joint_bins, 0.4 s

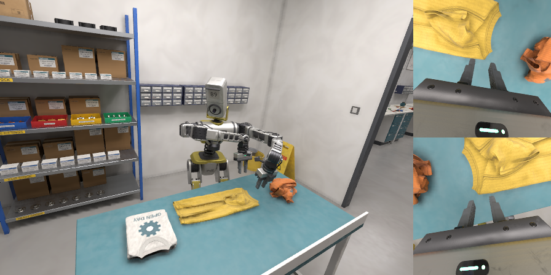R joints 106 -2 -98 99 91 -80 90, 360 96 937, 23 3 -97, 18 -98 2, 32. L joints 94 19 -92 57 105 -100 -131, 530 129 937, -23 -6 -97, -19 98 -2, 31. Torso joints 356. Base. Camera 1381 -460 1555, -90 27 -34, 25 96 8

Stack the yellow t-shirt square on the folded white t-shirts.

106 115 110 103 121 133 117 74 114 142 117 156 118 166 135 78 125 128 128 128
